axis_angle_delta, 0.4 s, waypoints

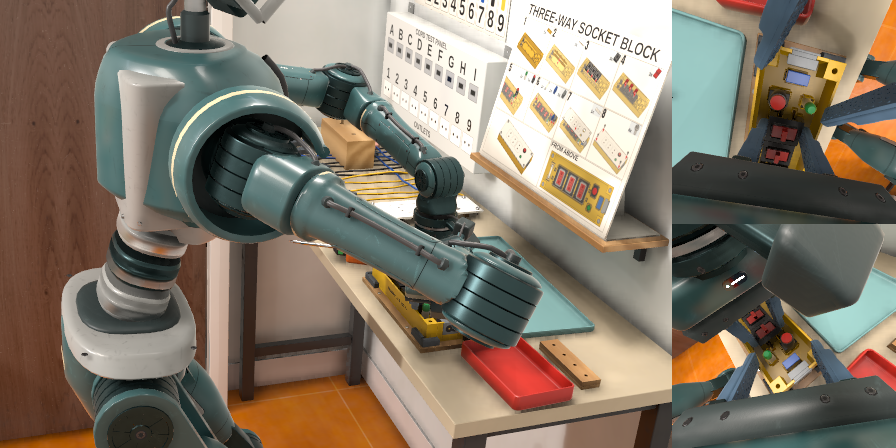R 408 -54 57, 35 64 -69, 88 -47 0, 73. L 413 9 38, 0 0 -100, -100 0 0, 43. Base. Camera -215 -1203 732, 33 86 -39, 94 -33 6

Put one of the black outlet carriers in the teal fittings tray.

right position: 0.0 -0.2 -0.9; rotation: -0.96 0.26 -0.13 1.3
left position: 1.3 -0.3 3.6; rotation: 0.74 0.67 0.05 0.1; gripper: 3.1
base: 0.0 0.0 0.0
